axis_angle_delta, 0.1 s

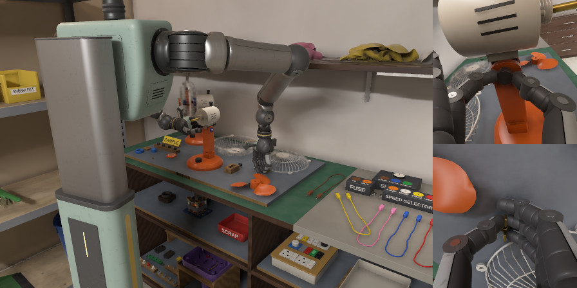R 513 -317 813, -1 0 -100, 66 75 0, 0, tips 0 -8 144, 23 1 143, 0 8 147, -23 6 146. L 551 -8 958, -18 -98 2, -95 17 -26, 14, tips 0 17 144, 23 -85 143, 0 -15 146, -23 -85 143. Base. Camera -755 -717 1369, 85 42 -31, 43 -90 -2

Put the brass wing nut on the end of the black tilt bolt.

right position: 0.0 0.0 -0.1; thumb: 0.0 1.5 -0.8; index: 0.0 -0.1 -0.1; middle: 0.0 -1.2 -0.6; ring: 0.0 -0.9 -0.4
left position: 0.0 -0.1 0.0; gripper: 0.0; thumb: 0.0 -2.8 -1.6; index: 0.0 -0.4 -0.3; middle: 0.0 4.1 -2.6; ring: 0.0 -0.4 -0.3
base: 0.0 0.0 0.0
